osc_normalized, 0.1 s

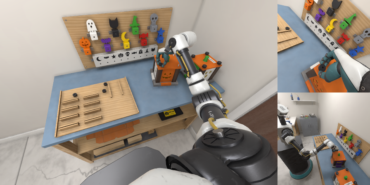R 546 -471 189, 1 5 -100, 99 13 2, 20, tips 15 27 124, 24 62 125, 6 61 125, -10 43 56, -22 42 51. Base. Head -29 49. Camera 78 -43 642, 55 -31 -78, -48 -88 1

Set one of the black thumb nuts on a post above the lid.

[0.000, 0.001, -0.015, 0.000, 0.000, 0.000, 0.89, 0.000, 0.000, 0.000, 0.000, 0.000, 0.000, 0.000, 0.000, 0.000, 0.000, 0.000, 0.000, 0.000, 0.000, 0.000, 0.000, 0.000, 0.000, 0.000, 0.000]
